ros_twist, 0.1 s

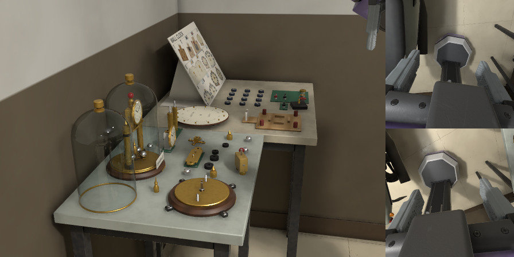R 379 -190 406, 0 0 -100, 0 -100 0, 94. L 531 128 414, 0 0 -100, 0 -100 0, 94. Base. Camera 1169 -121 551, -79 -48 -37, -51 86 -2

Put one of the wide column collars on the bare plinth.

right_twist: {linear: {x: -0.006, y: -0.013, z: 0.000}, angular: {x: 0.00, y: 0.00, z: 0.00}}
right_gripper: {position: 0.094}
left_twist: {linear: {x: 0.000, y: 0.000, z: 0.000}, angular: {x: 0.00, y: 0.00, z: 0.00}}
left_gripper: {position: 0.094}
cmd_vel: {linear: {x: 0.006, y: 0.000}, angular: {z: 0.01}}
